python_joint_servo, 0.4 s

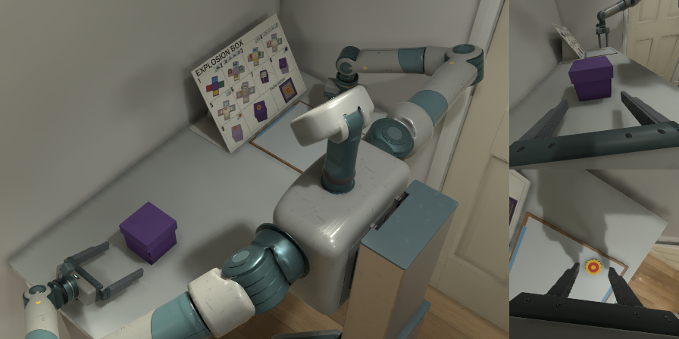R joints 107 93 -124 110 -97 74 88, 399 -598 40, 0 0 -100, -94 -35 0, 70. L joints 53 61 -81 87 -26 57 -106, 545 241 43, 0 -94 -34, -100 0 0, 128. Torso joints 695. Base. Camera -356 746 1431, 44 -52 -73, -77 -64 0
right.servo_j([1.870, 1.624, -2.165, 1.926, -1.695, 1.299, 1.541])
right.gripper.move(0.070)
left.servo_j([0.931, 1.073, -1.409, 1.527, -0.456, 0.998, -1.847])
left.gripper.move(0.128)
torso.move(0.695)
base.move(0.000, 0.000, 0.000)

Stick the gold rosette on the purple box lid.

right.servo_j([1.829, 1.599, -2.196, 1.911, -1.710, 1.222, 1.556])
left.servo_j([0.928, 1.070, -1.409, 1.523, -0.455, 0.998, -1.851])
torso.move(0.698)
